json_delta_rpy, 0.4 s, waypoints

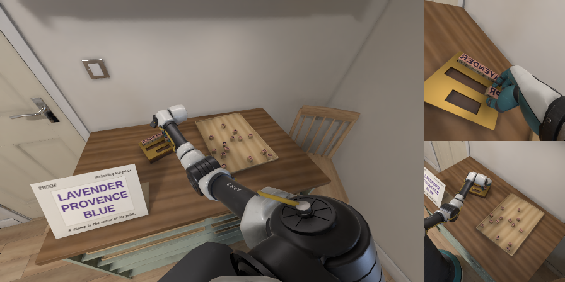R 693 -278 899, 1 8 -100, 100 -2 1, 16, tips 15 25 124, 15 68 125, 7 44 66, -10 42 57, -22 41 51. Base. Head -40 42. Camera 70 -57 1470, 55 -47 -69, -64 -77 2

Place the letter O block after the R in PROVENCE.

{"arm": {"position": {"x": -3.2, "y": -3.8, "z": 30.0}, "thumb": {"thumb_x": 0.1, "thumb_y": -0.4, "thumb_z": 0.0}, "index": {"index_x": 0.0, "index_y": 0.2, "index_z": 0.0}, "middle": {"middle_x": 0.0, "middle_y": -2.0, "middle_z": 4.7}, "ring": {"ring_x": 0.0, "ring_y": -3.1, "ring_z": 4.8}, "little": {"little_x": 0.9, "little_y": -2.3, "little_z": 4.8}}, "base": {"forward": 0.0, "left": -0.2, "turn_left": 0.0}, "head": {"pan": 0.2, "tilt": -0.1}}
